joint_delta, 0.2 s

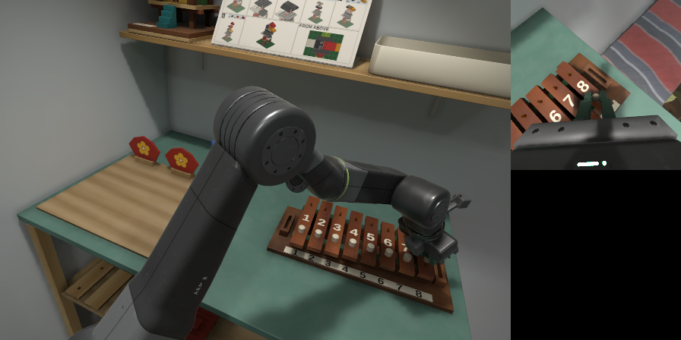R joints 36 40 68 -5 38 9, 570 -465 102, 41 -37 -83, -67 -74 0, 16. Torso joints 264. Base. Camera -81 -255 606, 80 30 -51, 40 -91 9

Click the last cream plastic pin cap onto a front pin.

R500502498500500499484
